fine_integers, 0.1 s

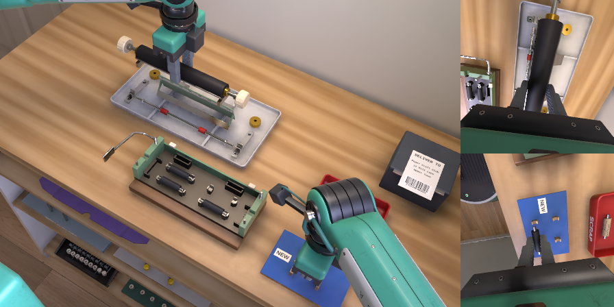R 455 -372 61, 0 0 -100, 100 1 0, 13. L 666 32 133, -1 0 -100, 100 1 -1, 35. Base. Camera 102 -382 812, 52 27 -81, 51 -86 5
45538,-37236,6105,-22050,-22305,-20,1257,66560,3229,13299,-22075,-22313,86,3466,0,0,0

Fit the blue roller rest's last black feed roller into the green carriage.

45921,-35457,9895,-22039,-22299,5,0,66503,3223,13485,-22078,-22317,79,0,11,-6,-1
